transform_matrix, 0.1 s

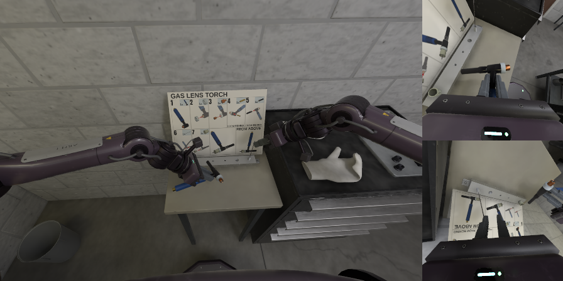R 530 -210 172, 35 50 -79, -58 78 24, 18. L 435 -14 112, 7 -64 -77, -95 -27 14, 13. Base. Camera 134 -5 652, 66 -4 -75, -6 -100 0
right matrix: -0.735 -0.578 0.355 0.530 -0.370 0.780 0.504 -0.210 -0.568 0.239 -0.787 0.172; gripper: 0.018
left matrix: 0.296 -0.953 0.069 0.435 -0.723 -0.270 -0.636 -0.014 0.625 0.138 -0.769 0.112; gripper: 0.013
base: 0.000 0.000 0.000

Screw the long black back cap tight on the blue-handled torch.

right matrix: -0.596 -0.669 0.444 0.539 -0.491 0.741 0.457 -0.217 -0.635 0.054 -0.770 0.168
left matrix: 0.619 -0.781 -0.080 0.431 -0.615 -0.419 -0.668 -0.004 0.489 0.463 -0.740 0.108; gripper: 0.000
